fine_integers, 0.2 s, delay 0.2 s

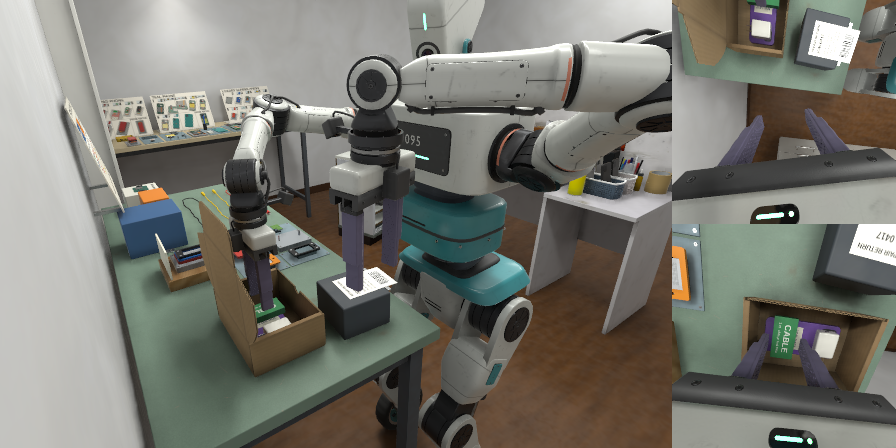R 518 -43 61, 0 0 -100, 1 100 0, 54. L 434 226 225, 0 -3 -100, -96 -26 1, 74. Base. Camera 740 620 519, -48 -78 -41, -84 54 -4
51763,-4327,6111,-98,-31398,-41,5381,43371,22632,22494,24778,-18938,276,7412,0,0,0

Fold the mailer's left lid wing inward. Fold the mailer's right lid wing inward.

52279,-6906,14235,-2677,-31313,138,3697,51348,19923,22532,22711,-19738,1738,3429,-1,-5,-2
